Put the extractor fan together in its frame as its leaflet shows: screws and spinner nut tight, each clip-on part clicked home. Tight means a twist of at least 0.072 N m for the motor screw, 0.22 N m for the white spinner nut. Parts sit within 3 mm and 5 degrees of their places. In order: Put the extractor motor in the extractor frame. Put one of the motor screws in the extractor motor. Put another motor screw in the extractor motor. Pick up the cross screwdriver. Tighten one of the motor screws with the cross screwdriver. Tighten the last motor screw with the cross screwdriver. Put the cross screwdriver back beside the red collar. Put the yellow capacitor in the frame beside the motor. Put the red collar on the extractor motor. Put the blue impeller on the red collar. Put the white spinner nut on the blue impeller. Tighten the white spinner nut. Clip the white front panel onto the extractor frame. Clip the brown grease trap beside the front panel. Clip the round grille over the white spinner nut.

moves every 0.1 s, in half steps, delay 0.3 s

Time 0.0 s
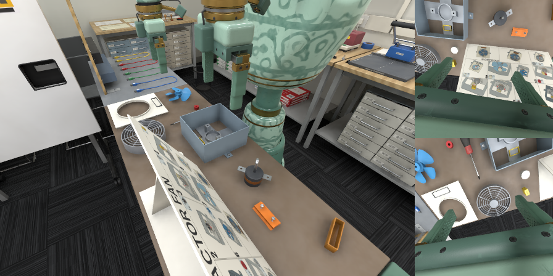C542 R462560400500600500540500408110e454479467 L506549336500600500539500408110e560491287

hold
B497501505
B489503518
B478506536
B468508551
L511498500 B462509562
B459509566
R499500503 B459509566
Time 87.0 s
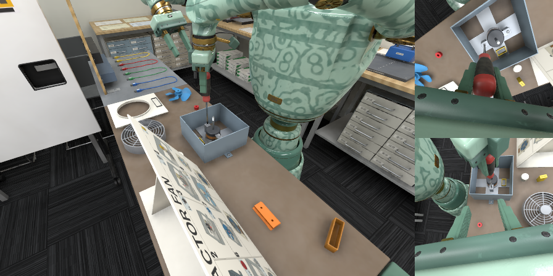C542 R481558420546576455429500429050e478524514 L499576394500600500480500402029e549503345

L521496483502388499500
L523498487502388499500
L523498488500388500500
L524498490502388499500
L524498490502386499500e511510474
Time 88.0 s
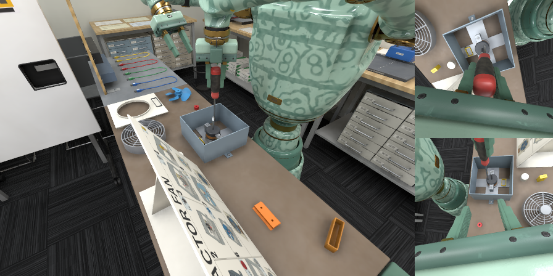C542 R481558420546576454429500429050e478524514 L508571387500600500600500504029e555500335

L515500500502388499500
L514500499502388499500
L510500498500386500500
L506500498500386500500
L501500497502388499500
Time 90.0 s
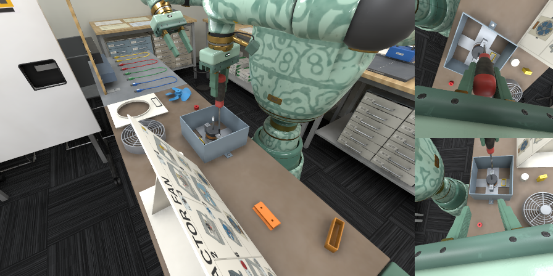C542 R481558420546576455429500429050e478524514 L509572377500600500431500427029e559515325

L503520503
L503522503
L503518501500506500500
L505510502500538500500
L508504503500576500500
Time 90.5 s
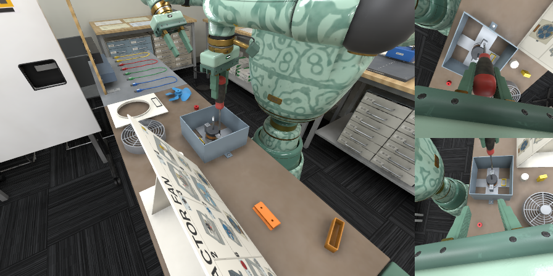C542 R481558420546576455429500429050e478524514 L509574378500600500433500426029e558516324

L510504504499604498500
L510504504499616498500
L512502502497622499500
L513502499498624501500
L512502497500624500500
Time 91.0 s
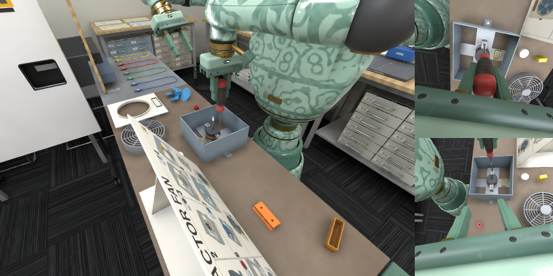C542 R481558420546576455429500429050e478524514 L510576378499600500407499464029e559515324

L510502494499624498500
L508502493497622499500
L508502493498624501500
L505502491498624501500
L503502490500624500500
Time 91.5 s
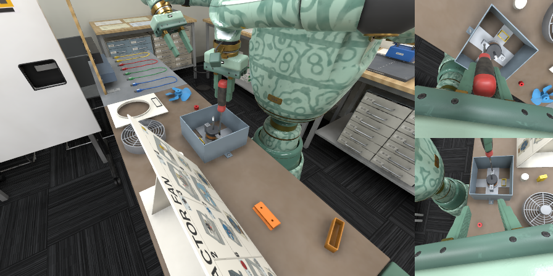C542 R481558420546576455429500429050e478524514 L513576378500600501426499567029e560509324

L500502489500622500500
L499502492498622501500
L497502493498622501500
L493502494498624501500
L491502495499624498500
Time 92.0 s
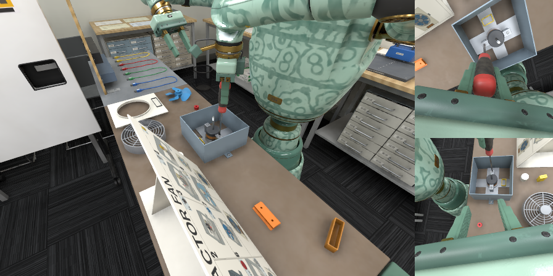C542 R481558420546576455429500429050e478524514 L514576375500600500528500596029e562504324

L492502497499624498500
L494502500500622500500
L493502503498622501500
L493502505497624499500
L492502507499624498500
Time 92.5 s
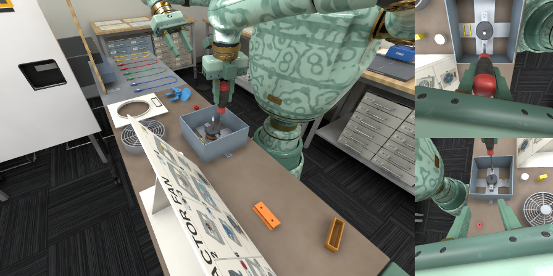C542 R481558420546576455429500429050e478524514 L512576374500600500599500517029e562501325

L495502509499624498500
L497504510499620498500
L499504509499612498500
L501504508499596498500
L502504506499560498500
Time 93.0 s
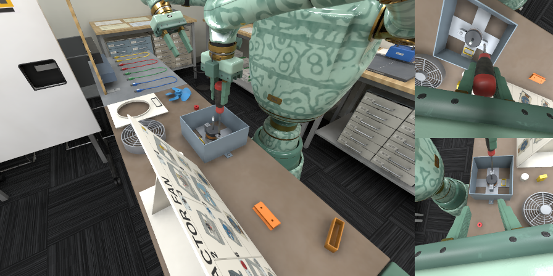C542 R481558420546576455429500429050e478524514 L509576375499600500559500419029e560499328

hold
hold
hold
L503494501
L503486501501494497500
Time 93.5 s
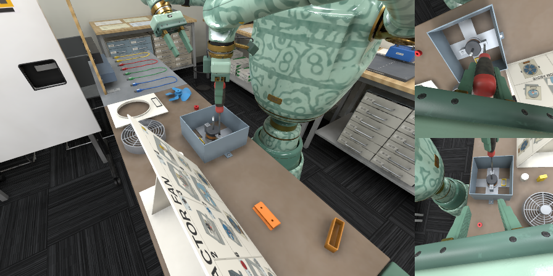C542 R481558420546576454429500429050e478524514 L509576376499600500495500400029e560499329

L502486499501472497500
L499492496500446500500
L500498494500416500500
L503498490500394500500
L507498491500384500500
L508498493503380501500
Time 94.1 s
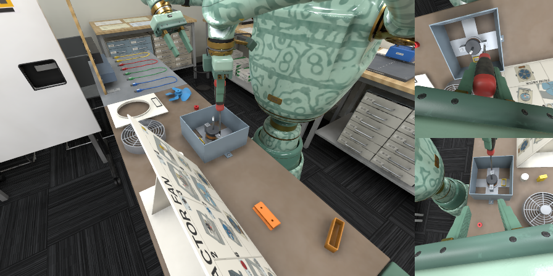C542 R481557420546576454429500429050e478524514 L509574376500600500514500401029e560498329

L509500496503380501500
L510500498502382499500
L511498500500380500500
L511498500500380500500
L512498504502380499500
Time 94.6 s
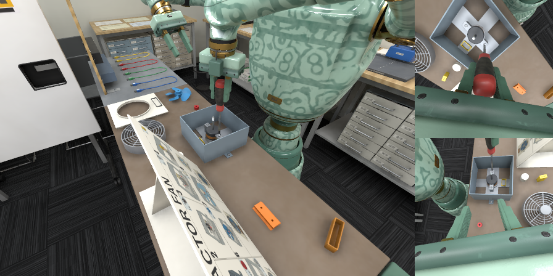C542 R481557420546576454429500429050e478524514 L510574374500600501592500461029e561499327

L511500506502380499500
L507500508500380500500
L506498509500380500500
L504498511502380499500
L502498510502380499500e495520498
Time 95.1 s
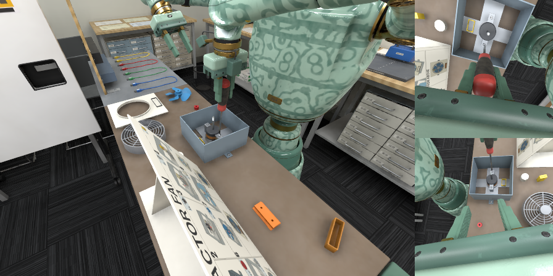C542 R481557420546576455429500429050e478524514 L513574374500600500578500563029e562500325

L500500511500380500500
L497500510500380500500
L497500510500382500500
L495498509500382500500
L494498507500380500500
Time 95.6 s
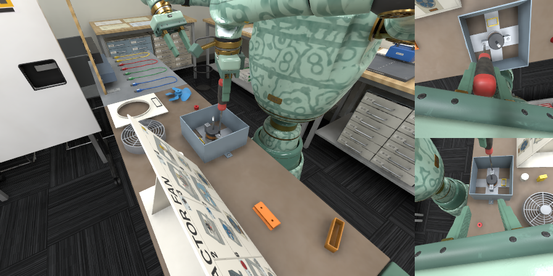C542 R481557420546576455429500429050e478524514 L513574377500600500481500598029e561504325

L491498506502384499500
L493498503502400499500
L494500500500426500500
L497500499500458500500
hold
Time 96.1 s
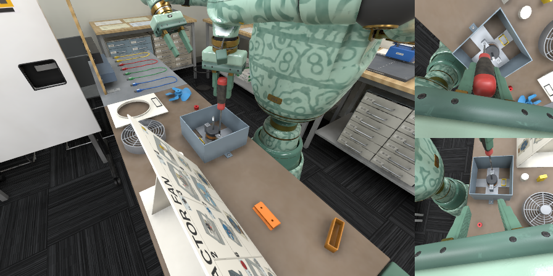C542 R481558420546576455429500429050e478524514 L512574379500600500405500530029e559508325

hold
hold
L500508500
L500514500498504501500
L502512499498526501500
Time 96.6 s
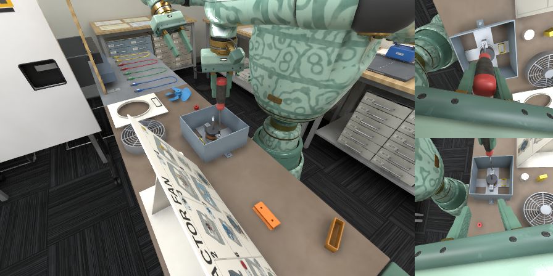C542 R481558420546576455429500429050e478524514 L511574379500600501400500495029e559509325

L506504500500556500500
L508502499500588500500
L509502496498610501500
L510502494498622501500
L510502492500622500500
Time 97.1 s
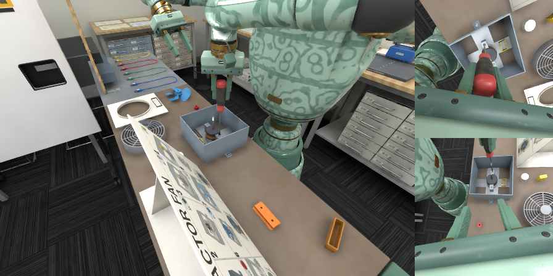C542 R481557420546576454429500429050e478524514 L511576378500600500402500522029e559510326

L507502491500622500500
L505502491498624501500
L503502490498624501500
L500502489498624501500
L498502490500622500500
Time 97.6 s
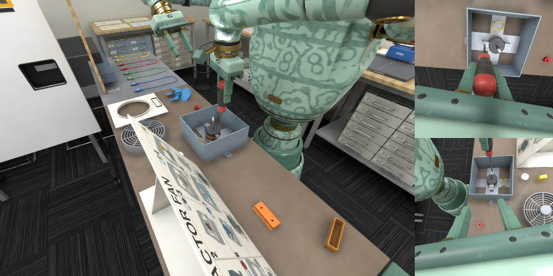C542 R481558420546576455429500429050e478524514 L513576377500600500474500596029e561505325

L498502490498622501500
L495502493498624501500
L493502494498624501500
L491502495498624501500
L492502497500624500500
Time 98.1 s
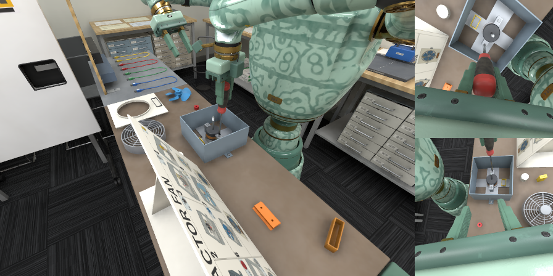C542 R481558420546576455429500429050e478524514 L513576374500600500575500566029e562502325

L491502499498624501500
L493502503498624501500
L491502506497622499500
L492502507497622499500
L495502509498624501500
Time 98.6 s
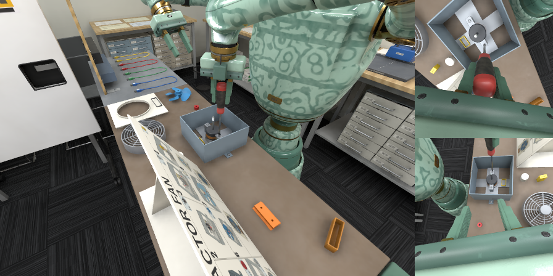C542 R481558420546576455429500429050e478524514 L510576374500600500592501462029e561500326

L499502507498620501500
L499502507498600501500
L500502506497578499500
L501502502497544499500
L502502499500516500500
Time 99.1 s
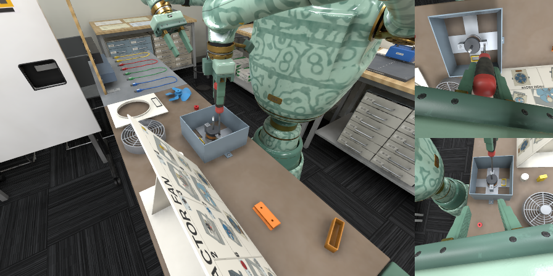C542 R481557420546576454429500429050e478524514 L509576376500600500510501401029e560499329

hold
hold
L500494500
L500488500497496499500
L502486499498474501500
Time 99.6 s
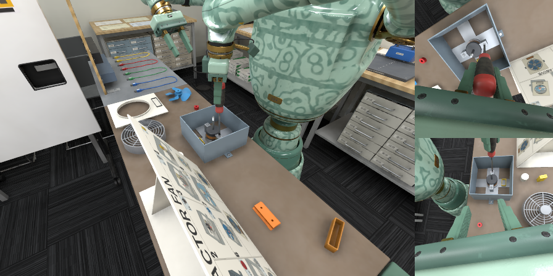C542 R481557420546576455429500429050e478524514 L509576376500600501483501401029e559499329

L502492499500446500500
L502498495502414499500
L503500492502392499500
L505500491501382502500
L508498493501380502500
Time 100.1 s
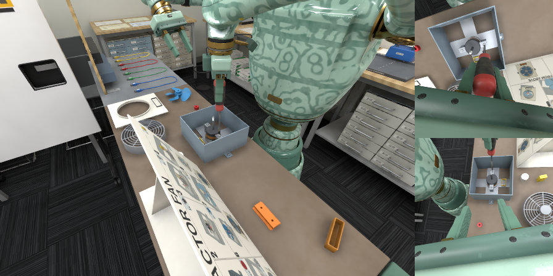C542 R481557420546576454429500429050e478524514 L509575376500600500509500400029e560497330

L509498494503382501500
L509498496502380499500
L510498498502380499500
L511498500502380499500
L512498502500380500500
